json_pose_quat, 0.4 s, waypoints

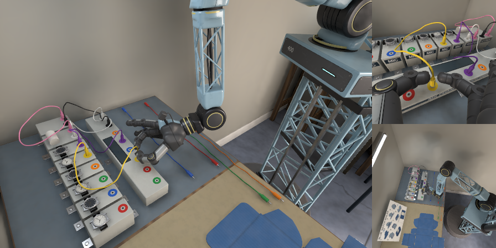R 764 131 82, 90 8 -44, 9 -100 1, 13, tips 0 -20 158, 30 116 164, 0 17 160, -30 116 164. Base. Camera 756 662 612, -22 -76 -61, -97 21 9
{"arm": {"position": [0.764, 0.131, 0.082], "rotation": [0.020, -0.846, -0.041, -0.531], "gripper": 0.013, "thumb": [0.000, -0.020, 0.158], "index": [0.030, 0.116, 0.164], "middle": [0.000, 0.017, 0.160], "ring": [-0.030, 0.116, 0.164]}, "base": [0.000, 0.000, 0.000]}

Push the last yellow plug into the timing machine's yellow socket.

{"arm": {"position": [0.764, 0.132, 0.082], "gripper": 0.011, "thumb": [0.000, -0.019, 0.158], "index": [0.030, 0.124, 0.157], "middle": [0.000, 0.015, 0.159], "ring": [-0.030, 0.124, 0.157]}}
